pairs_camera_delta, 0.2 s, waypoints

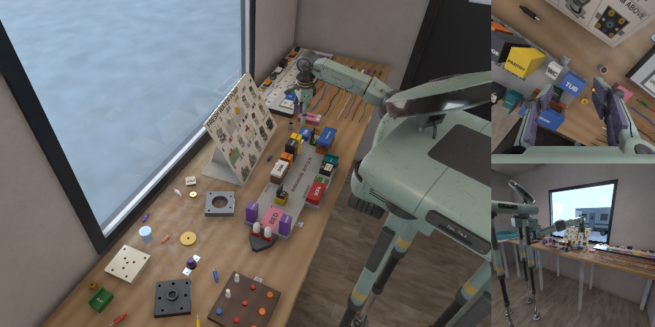R 235 -206 1497, 0 73 68, -14 -67 73, 67. Base. Camera 1814, 0 -73 -69

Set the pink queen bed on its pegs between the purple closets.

position x=+25 y=-36 z=+48 rotation rx=+0.6 ry=+10.6 rz=+9.9 | base forward=+0 left=+0 turn_left=+0.0
